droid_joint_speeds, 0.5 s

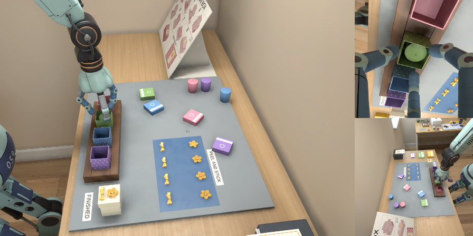R joints -7 15 129 -6 28 27, 361 36 89, 3 -3 -100, 96 -27 3, 48, tips 0 -32 147, 28 16 147, -27 16 146. Torso joints 291. Base. Camera 438 -690 673, 15 74 -66, 98 -20 1

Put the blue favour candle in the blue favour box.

[0.03, -0.15, -0.07, 0.12, 0.25, -0.14, 0.66, 0.000, 0.000, 0.000, 0.000, 0.000, 0.000, 0.000, 0.000, 0.000, 0.000, 0.000, 0.000, 0.000]
